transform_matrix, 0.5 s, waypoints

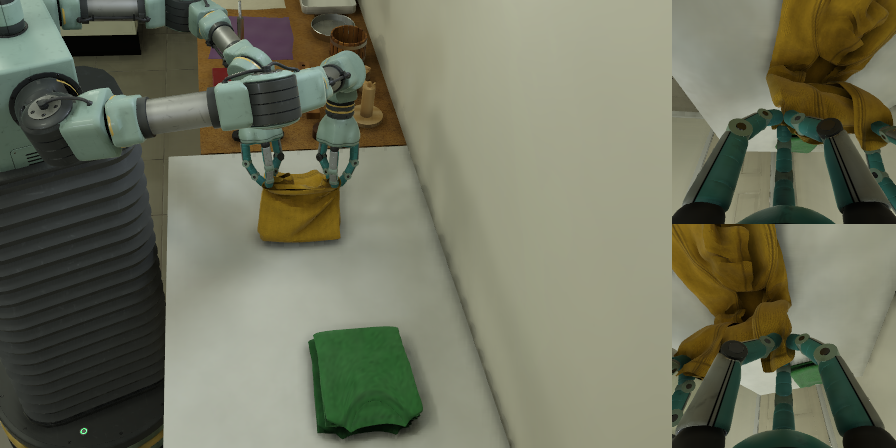R 567 -288 955, -13 -25 -96, 34 -92 19, 3, tips 0 -12 147, 7 5 148, -7 4 147. L 434 -223 953, -3 -40 -92, 94 29 -16, 2, tips 0 9 147, 8 -5 148, -8 -4 148. Base. Camera -58 -1279 1995, 38 59 -71, 87 -48 6
right matrix: 0.932 0.341 -0.126 0.567 0.304 -0.921 -0.246 -0.288 -0.200 0.190 -0.961 0.955; gripper: 0.003; thumb: 0.000 -0.012 0.147; index: 0.007 0.005 0.148; middle: -0.007 0.004 0.147
left matrix: -0.333 0.942 -0.035 0.434 0.870 0.293 -0.396 -0.223 -0.363 -0.162 -0.917 0.953; gripper: 0.002; thumb: 0.000 0.009 0.147; index: 0.008 -0.005 0.148; middle: -0.008 -0.004 0.148
base: 0.000 0.000 0.000

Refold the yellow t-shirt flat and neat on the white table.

right matrix: 0.928 0.347 -0.136 0.612 0.300 -0.912 -0.281 -0.197 -0.221 0.220 -0.950 0.882; gripper: 0.013; thumb: 0.000 0.006 0.137; index: -0.017 -0.009 0.130; middle: 0.015 -0.009 0.131
left matrix: -0.347 0.934 -0.081 0.478 0.820 0.260 -0.510 -0.133 -0.455 -0.244 -0.856 0.881; gripper: 0.012; thumb: 0.000 -0.009 0.137; index: -0.014 0.008 0.132; middle: 0.015 0.009 0.132
